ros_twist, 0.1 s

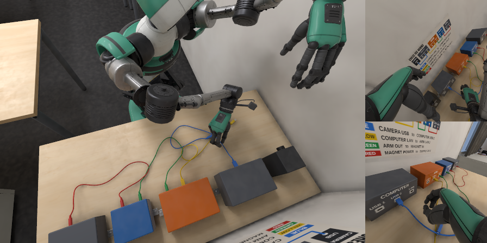R 584 -99 822, 47 -11 -87, -8 -99 8, 1, tips 19 58 115, 21 78 121, 4 70 109, -9 33 68, -20 34 62. L 595 -11 1220, 4 -7 -100, -61 78 -8, 96, tips 15 12 123, 21 -106 124, 4 -106 125, -13 -107 122, -28 -104 102. Base. Camera 581 -434 1516, -25 36 -90, 75 66 6

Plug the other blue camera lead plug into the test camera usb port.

right_twist: {linear: {x: -0.084, y: -0.021, z: -0.012}, angular: {x: -0.17, y: 0.15, z: 1.09}}
right_gripper: {position: 0.007}
right_thumb: {thumb_x: 0.000, thumb_y: 0.000, thumb_z: 0.000}
right_index: {index_x: 0.000, index_y: 0.009, index_z: 0.016}
right_middle: {middle_x: 0.000, middle_y: 0.000, middle_z: 0.000}
right_ring: {ring_x: 0.000, ring_y: 0.000, ring_z: 0.000}
right_little: {little_x: 0.000, little_y: 0.000, little_z: 0.000}
left_twist: {linear: {x: 0.000, y: 0.000, z: 0.000}, angular: {x: 0.00, y: 0.00, z: 0.00}}
left_gripper: {position: 0.096}
left_thumb: {thumb_x: 0.000, thumb_y: 0.000, thumb_z: 0.000}
left_index: {index_x: 0.000, index_y: 0.000, index_z: 0.000}
left_middle: {middle_x: 0.000, middle_y: 0.000, middle_z: 0.000}
left_ring: {ring_x: 0.000, ring_y: 0.000, ring_z: 0.000}
left_little: {little_x: 0.000, little_y: 0.000, little_z: 0.000}
cmd_vel: {linear: {x: 0.000, y: 0.000}, angular: {z: 0.00}}
